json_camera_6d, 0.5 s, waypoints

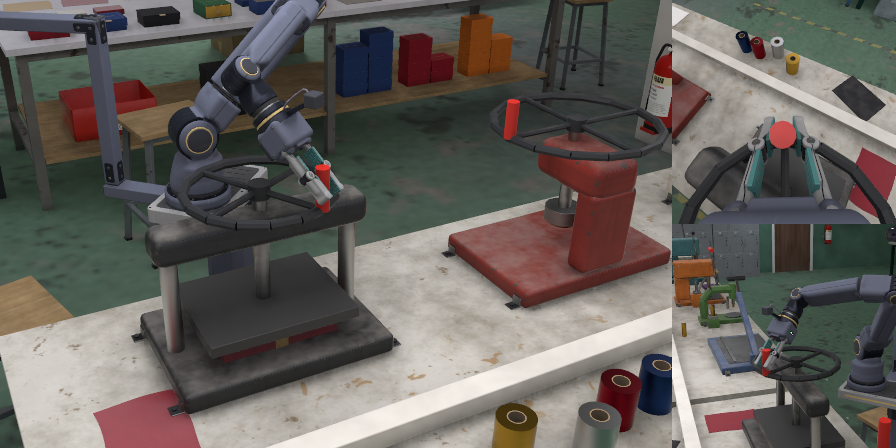R -15 -55 1335, 60 80 1, -52 41 -75, 22. Camera 934, 1 -88 -47
{"arm": {"position": [-0.015, -0.055, 1.335], "rotation": [0.602, -0.447, -0.661, -0.521, 0.407, -0.750], "gripper": 0.022}}

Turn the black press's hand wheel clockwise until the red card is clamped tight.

{"arm": {"position": [-0.011, -0.061, 1.343], "rotation": [0.616, -0.450, -0.646, -0.504, 0.405, -0.763], "gripper": 0.068}}
